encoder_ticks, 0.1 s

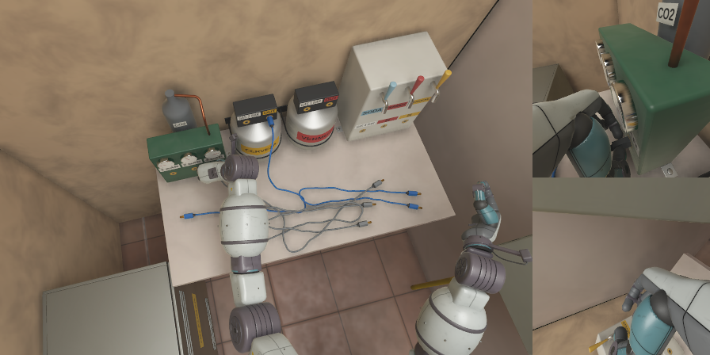R joints 17 -24 -5 126 -31 -57 139, 697 -123 357, 95 19 25, 31 -61 -73, 17, tips 24 32 133, 25 85 136, 9 54 93. L joints 44 30 -4 67 -4 -88 106, 788 645 68, 42 -1 -91, 31 -94 16, 7, tips 22 -37 134, 27 -73 137, 9 -56 79. Torso joints 560. Base. Camera 311 420 1243, 36 3 -93, 9 -100 0
2246,1779,1989,3480,1695,1400,3627,17,24,32,133,25,85,136,9,54,93,2554,2395,2000,2809,2004,1048,3256,7,22,-37,134,27,-73,137,9,-56,79,560,0,0,2048

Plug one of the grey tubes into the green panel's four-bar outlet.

2247,1778,1989,3481,1694,1400,3627,17,24,32,133,25,85,136,9,54,92,2509,2391,2016,2860,1981,1099,3314,21,23,-26,135,25,-85,136,9,-54,88,560,0,0,2048
